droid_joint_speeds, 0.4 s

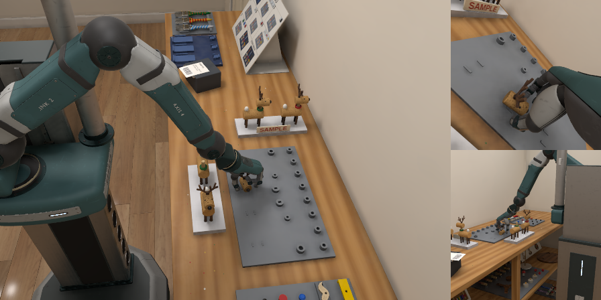R joints -96 47 106 -10 -1, -11 576 849, 1 0 -100, -12 99 0, 26, tips 15 18 124, 15 75 125, 6 43 74. Torso joints 673. Base. Camera 682 405 1707, -70 10 -71, 12 99 2

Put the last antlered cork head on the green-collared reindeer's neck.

[0.00, 0.00, 0.00, 0.00, 0.00, 0.82, 0.000, 0.017, 0.000, -0.001, -0.019, 0.000, 0.000, 0.000, 0.000, 0.000, 0.000, 0.000, 0.000]
